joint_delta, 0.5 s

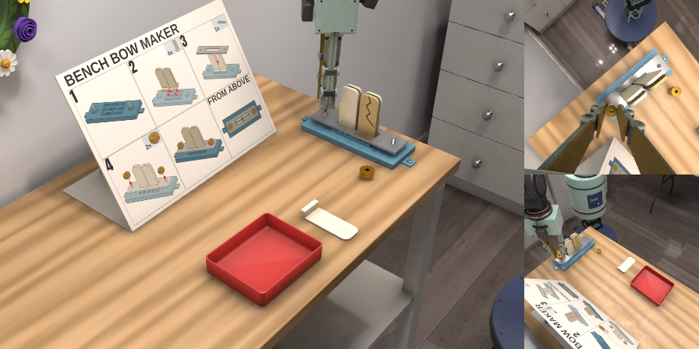R joints 38 35 114 0 31 -7, 581 -426 85, 0 -1 -100, 50 87 0, 29. Torso joints 121. Base. Camera 1419 653 881, -43 -68 -60, -85 53 1

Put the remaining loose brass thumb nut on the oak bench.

R460519451499532737490 B500500500
